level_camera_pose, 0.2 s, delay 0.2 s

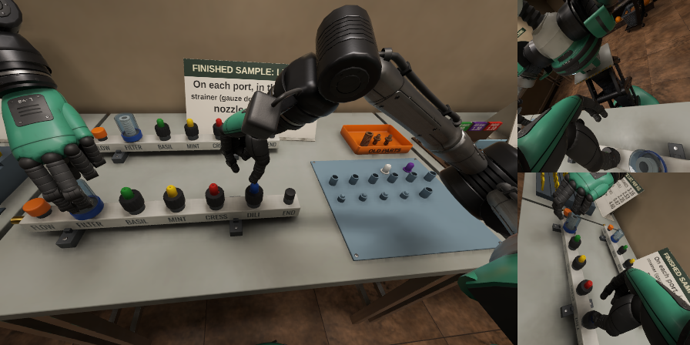R -13 241 252, 0 100 0, -81 0 59, 13, tips 15 27 125, 15 67 125, 7 43 74, -10 40 66, -22 39 60. L -272 246 208, 0 100 0, -61 0 79, 60, tips 15 -9 124, 23 -84 126, 6 -84 125, -10 -40 66, -22 -39 59. Base. Head -19 36. Camera 407, 3 69 72, 100 -5 0
R497560313500600500419500559013t500500500i500500500m500500500r500500500l500500500 L432561302500600500439500579060t500500500i500500500m500500500r500500500l500500500 B500500500 E500500

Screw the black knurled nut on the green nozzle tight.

L424560292500600500403500523061m499501500r500500499l500500499
